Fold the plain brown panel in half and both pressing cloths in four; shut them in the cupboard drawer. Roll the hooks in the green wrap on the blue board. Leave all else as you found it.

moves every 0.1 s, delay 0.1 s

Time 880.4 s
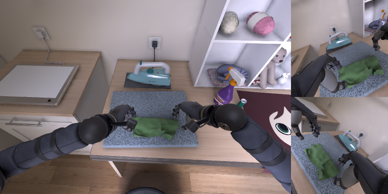C550 R534621319484599501461493592040t515519624i524574625m507574625r490540566l479539559e610606250 L484623320535593508496511401045t515483624i521423625m504423625r487422622l472421610e391602269 E500550

hold
R497506497500506499500t500501500m500499500
R494511494500512498500
R492513493500515497500t500505499i500498499m500497499r500500499
R492513493500515497500t500502500i500497500m500498500r501500500
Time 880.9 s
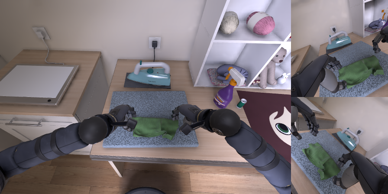C550 R533625318486599503472493596038t515520624i524574625m507574625r490540566l479539559e607609249 L484623320535593508496511401045t515483624i521423625m504423625r487422622l472421610e391602269 E500550

R492513494499515498500t500503500i500499500m500498500r500500499
R493513494500515498500t500501500i500499500m500498500r500499500
R493513494500515497500t500502500r499500500
R493513494500514497500t500506499i500497500m500497499r500500498l500501498
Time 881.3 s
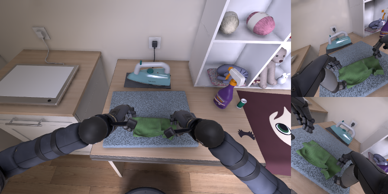C550 R530630315490599505494494600032t516524624i524572625m507571625r490540566l479539559e598616247 L485623320535593508496511401045t515483624i521423625m504423625r487422622l472421610e391602269 E500550

R493516496500515497500t499500500i500501500m499500500r500501500l500500501
R494519497499516497500t500503500i500499500m500498500r500500499l500500499
R494520497499516498500t500498501i500499501m500500501r500500501l500500501
R494519497500515498500t500502500i500499500m500499500
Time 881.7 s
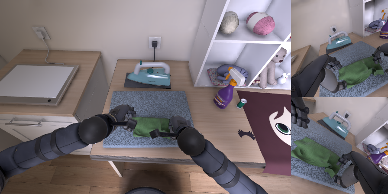C550 R527638313496600506519495598028t515526624i524571625m506569625r490540565l479539559e585624243 L485623320535593508496511401045t515483624i521423625m504423625r487422622l472421610e391602269 E500550

R496515498500510498500t500498500i500498500m500501500
R499510500i500499500
R500508500
R500507500
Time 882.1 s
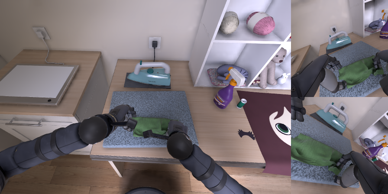C550 R526643313498600506528495596029t515525624i524569625m506570625r490540566l478539559e581625242 L485623320535593508496511401045t515483624i521423625m504423625r487422622l472421610e391602269 E500550

R500505500
Re504499502
hold
hold
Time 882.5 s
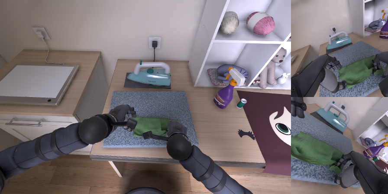C550 R526645313498600506528495596030t515524624i524569625m506570625r490540566l478539559e582625241 L485623320535593508496511401045t515483624i521423625m504423625r487422622l472421610e391602269 E500550

Rt500502500i500498500m500497500
R500500499t500504500m500498500
Rt500502500i500496500m500497500
R500500499t500502500i500498500m500499500
R500500499499500500500t500506499i500496499m500497499r500500498l501500498
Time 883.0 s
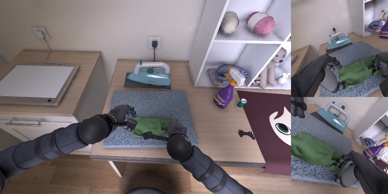C550 R526645313498600506528495596025t515527624i524567626m506567625r490540566l478539559e582625241 L485623320535593508496511401045t515483624i521423625m504423625r487422622l472421610e391602269 E500550

R500501499t500504500i500495500m500495500r500500501l501500500
Rr500500501
R500501499t500502501i500496501m500496501r500500501l500500501
R500500499499500501500t500503500i500496500m500496500
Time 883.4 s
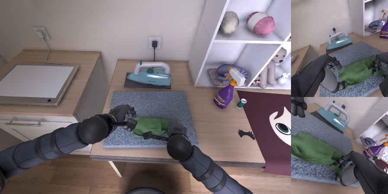C550 R526645313498600505528496596016t515531624i524562625m506563625r490540566l479539559e582625241 L485623320535593508496511401045t515483624i521423625m504423625r487422622l472421610e391602269 E500550

R499500499t500504500
Rt500504499i499496499m500497499r500500499
Rt500502500i500500499m500499500r499500500
Rt500502499i500498499m500499499r500500499
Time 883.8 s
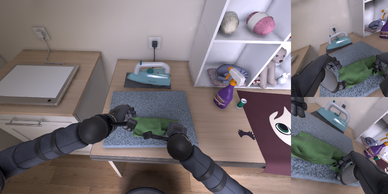C550 R525645312497600504528497596008t515535624i524558625m506559625r490540566l479539559e582625241 L485623320535593508496511401045t515483624i521423625m504423625r487422622l472421610e391602269 E500550

R500500499t500501500i501500500m500499500r500500501
Rt500502500i500499500r501500500
Rt500505498i499498499m500498499r500500498l500500498
Rt499501501i500499501m500498501r499500500l500499500
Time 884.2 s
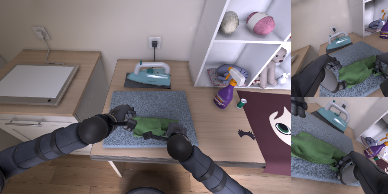C550 R525645312497600504528497596005t516537624i524557625m506557625r490540566l479539559e582625241 L485623320535593508496511401045t515483624i521423625m504423625r487422622l472421610e391602269 E500550

Rt499500500i500501500m500499500
Rt500503499i500499499m500498499r500500499l500500499
Rt501509497i499495498m500496498r501500497l501501497
hold
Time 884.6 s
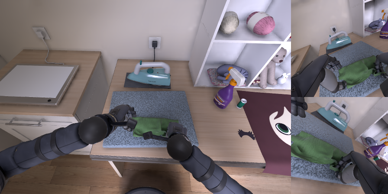C550 R525645312497600504528497596001t515539623i523556624m506555624r489540565l478539559e582625241 L485623320535593508496511401045t515483624i521423625m504423625r487422622l472421610e391602269 E500550

Rr500500497l501501497
Rr500500497
R500500499l500500498
Rr500500497l500500498
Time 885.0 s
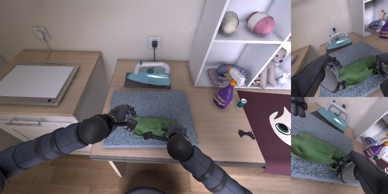C550 R525645312497600504528497596000t515542623i523554624m506554624r490540561l479540555e582625241 L485623320535593508496511401045t515483624i521423625m504423625r487422622l472421610e391602269 E500550

Rl500501498
Rr500501497l500501498
R501500500l500501498
R503500499502498499500
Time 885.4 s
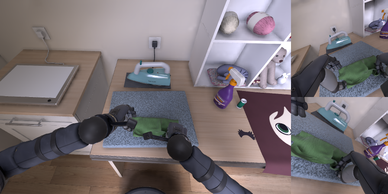C550 R525645312497600504528497596000t515542623i523554624m506554624r490540558l479541552e582625241 L485623320535593508496511401045t515483624i521423625m504423625r487422622l472421610e391602269 E500550

R505499497504496499500r499501499l500501499
R506499496505495499500
R506498496505495499500r500501499
R506499496504496499500r500502499
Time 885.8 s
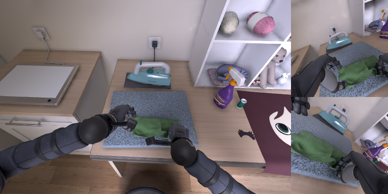C550 R528645311499600510522491597000t515542623i523554624m506554624r490541557l478542551e586624239 L485623320535593508496511401045t515483624i521423625m504423625r487422622l472421610e391602269 E500550

R506499496505496499500
R506500497506495499500
R506500496506494499500
R507500496506494500500
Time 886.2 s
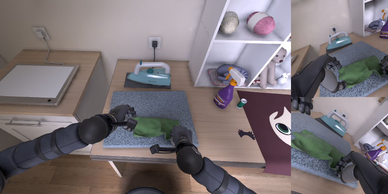C550 R530645310499599517515483597000t515542623i523554624m506554624r490543556l478542551e593621235 L485623320535593508496511401045t515483624i521423625m504423625r487422622l472421610e391602269 E500550

R506500496506493500500
R506500497506494499500
R506501497506494499500
R504501498
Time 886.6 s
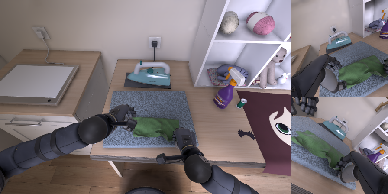C550 R533645308498597526506474597000t515542623i523554624m506554624r490543556l478542551e600616231 L484623320535593508496511401045t515483624i521423625m504423625r487422622l472421610e391602269 E500550

hold
hold
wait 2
R502500499
R504500498
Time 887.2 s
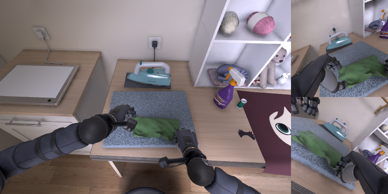C550 R533645308498596528504473596000t515542623i523554624m506554624r490543556l478542551e603614229 L485623320535593508496511401045t515483624i521423625m504423625r487422622l472421610e391602269 E500550

R505500498
R505500499
R503501499499500500500t500503499i500499500m500499500r500499502l500499501
R501501498498500499500t500496501i500503501m500503501r500499503l501499503
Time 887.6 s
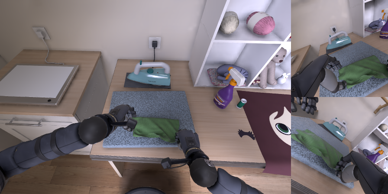C550 R536645307498596527504473596000t515542623i523554624m506554624r490543556l478542551e605613229 L485623320535593508496511401045t515483624i521423625m504423625r487422622l472421610e391602269 E500550

R499501498497500499500t500492501i500506501m500506501r500498508l501497506
R498501498496500499500t500491502i500506501m500506501r500499505l501498507
R499501499497500498500t500492501i500507500m500506500
R499501498497500498500i500504500m500504500r500500502 Lm500501500r500501500
